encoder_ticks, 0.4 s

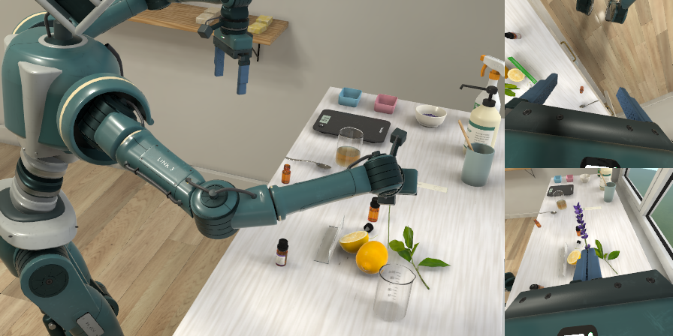R joints 53 70 -30 62 -63 74 -70, 557 -501 244, 63 57 -53, 73 -66 15, 1. L joints 112 7 -84 82 111 -101 78, 415 -35 313, 0 0 -100, 0 100 0, 110. Torso joints 421. Camera -399 -1580 994, 44 77 -46, 88 -46 8
2655,2843,1706,2758,1326,2892,1252,1,3328,2130,1090,2981,3313,898,2936,110,421

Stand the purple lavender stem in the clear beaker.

2688,2805,1716,2605,1341,2945,1167,0,3328,2130,1090,2981,3314,898,2936,110,421
